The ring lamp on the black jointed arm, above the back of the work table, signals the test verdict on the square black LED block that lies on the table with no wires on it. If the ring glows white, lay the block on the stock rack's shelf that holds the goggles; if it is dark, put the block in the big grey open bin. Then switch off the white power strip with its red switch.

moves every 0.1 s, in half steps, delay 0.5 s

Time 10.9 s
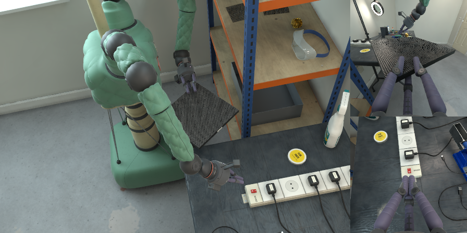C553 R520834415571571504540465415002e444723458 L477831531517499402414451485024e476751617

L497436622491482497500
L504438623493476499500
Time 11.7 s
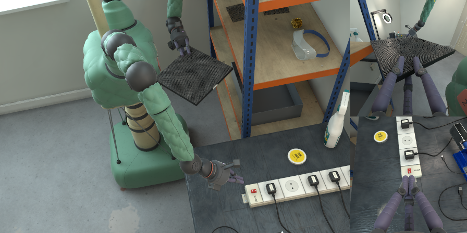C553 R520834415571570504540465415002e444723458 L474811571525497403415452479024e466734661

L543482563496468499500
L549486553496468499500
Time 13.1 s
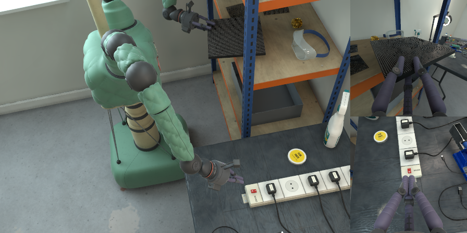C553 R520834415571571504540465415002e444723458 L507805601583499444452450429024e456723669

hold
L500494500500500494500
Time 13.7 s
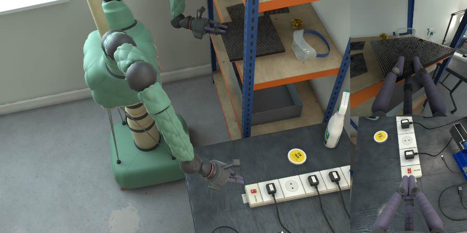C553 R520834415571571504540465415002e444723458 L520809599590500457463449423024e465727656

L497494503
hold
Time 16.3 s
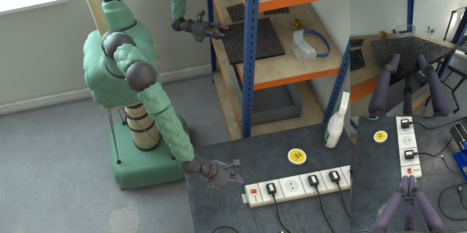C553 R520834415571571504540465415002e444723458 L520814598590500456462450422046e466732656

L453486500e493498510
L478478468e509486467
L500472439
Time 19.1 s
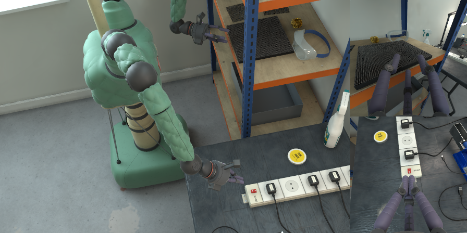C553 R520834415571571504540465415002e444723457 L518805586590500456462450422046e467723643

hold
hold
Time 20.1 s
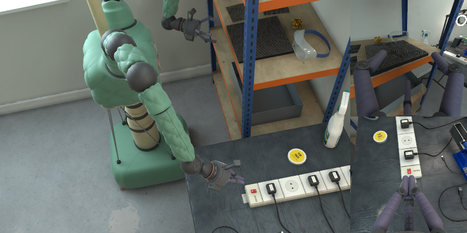C553 R522836415571571504540465415002e444724457 L510803590590500456462450422100e465721647

R501524501
R499514501
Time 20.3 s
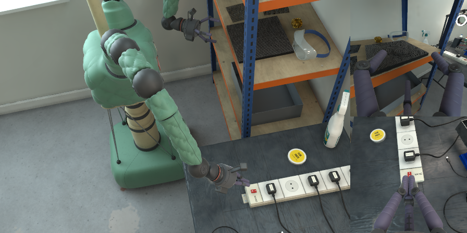C553 R529845415570571505540465415002e450735456 L510803589590500456462450422100e465721647

R497512503
R497512503
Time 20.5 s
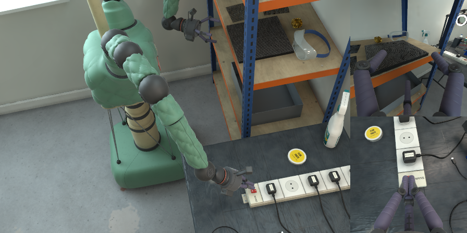C553 R532850415571571504540465415002e451738456 L510803589590500456462450422100e465721647

R499514501
hold
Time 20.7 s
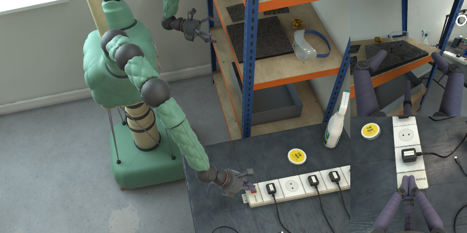C553 R533853415571571504540465415002e452742456 L510803589590500456462450422100e465721647

hold
hold
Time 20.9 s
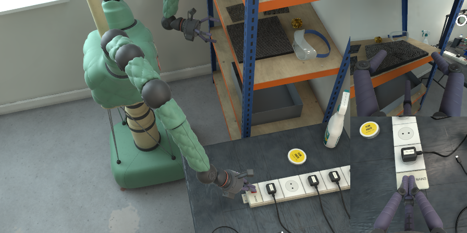C553 R533854415571570504540464415002e453744456 L510803590590500456462450422100e464721648

R500482503
R496454502499500501540
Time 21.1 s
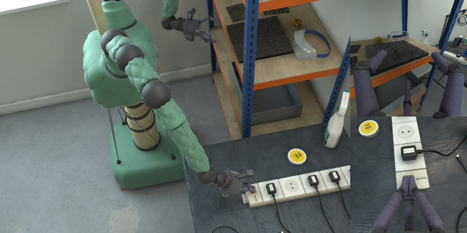C553 R532855415571570504540464415002e453745456 L510803590590500456462450422100e464721648

R480424500500500500540
R456400497500500500540
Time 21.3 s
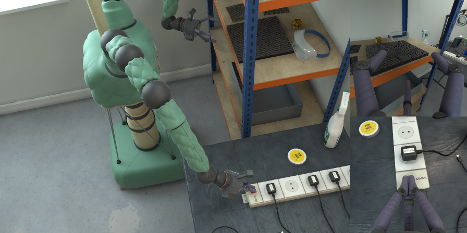C553 R532855415571570504540464415002e453745456 L510803590590500457462450422100e465721648

R432398496500500500540
R424404496500500500540
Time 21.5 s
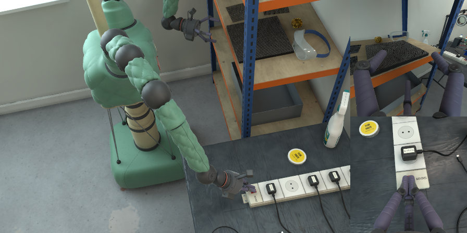C553 R532855415571570504540465415002e453745456 L510803590590500456462450422100e465721647

R442432497500498500540
R466462501500498500540
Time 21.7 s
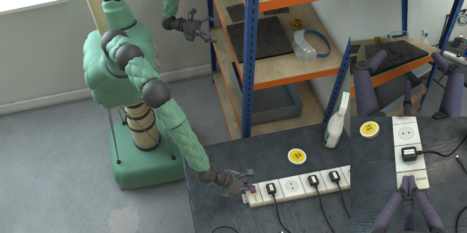C553 R532851415571571504540465415002e452740456 L510803589590500456462450422100e465721647

R487486502501498501540
R496494502500500500530
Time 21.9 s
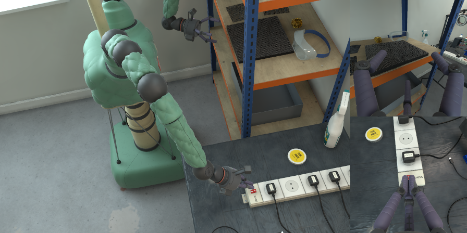C553 R529844415571571504540465415010e451736456 L510803590590500456462450422100e465721648

hold
hold
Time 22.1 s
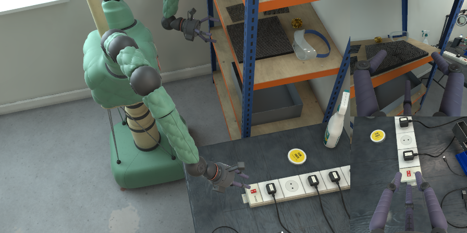C553 R521835414571571503540464415055e445725457 L510803590590500456462450422100e464721648

R497496503500500500500
hold
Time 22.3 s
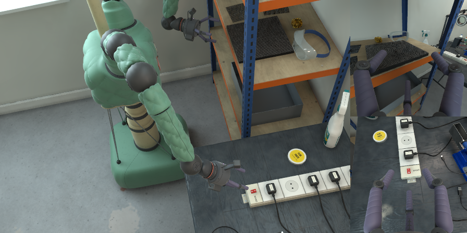C553 R520834414571571504540464416079e444724457 L510803590590500457462450422100e464721648

hold
R499496501
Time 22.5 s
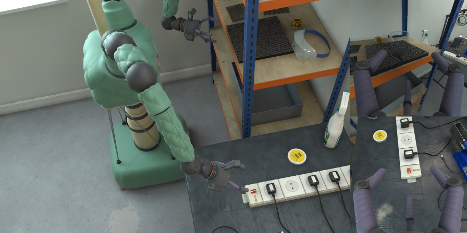C553 R520834414571571504540465416100e444724457 L510803590590500456462450422100e464721648

hold
hold
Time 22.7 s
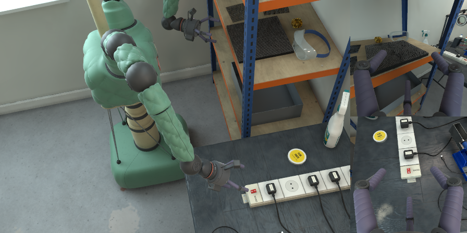C553 R520834414571571504540464416100e444723457 L510803590590500456462450422100e464721648

hold
hold
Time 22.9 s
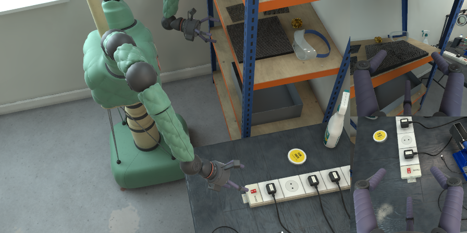C553 R520834414571571504540465416100e444723457 L510803590590500456462450422100e464721648

hold
hold
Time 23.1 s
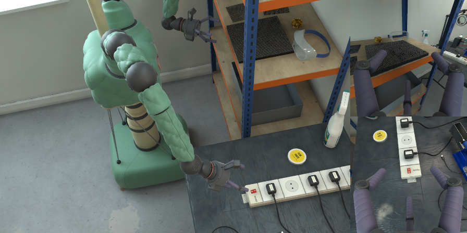C553 R520834414570571504540465416100e444723457 L510803590590500456462450422100e464721648

hold
hold
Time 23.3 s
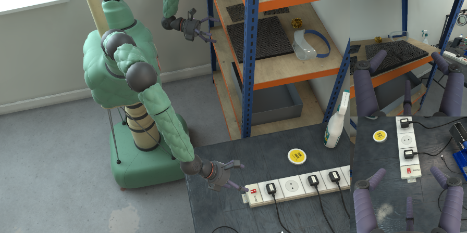C553 R520834414571571504540465416100e444723457 L510803590590500456462450422100e464721648

hold
hold
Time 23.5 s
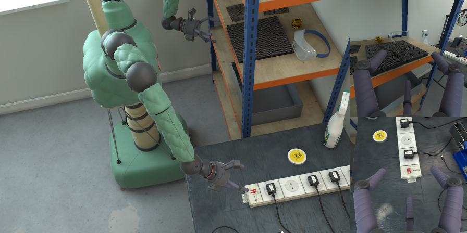C553 R520834414571571504540465416100e444723457 L510803590590500456462450422100e464721648

hold
hold
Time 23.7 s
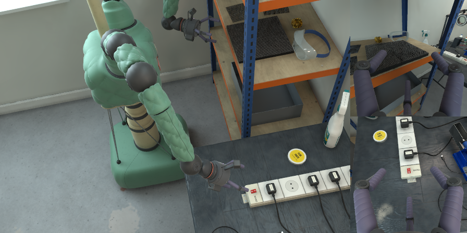C553 R520834414571571504540465416100e444723457 L510803590590500456462450422100e464721648

hold
hold
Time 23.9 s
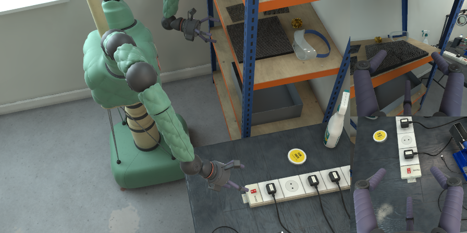C553 R520834414571571504540465416100e444723457 L510803590590500456462450422100e464721648

done
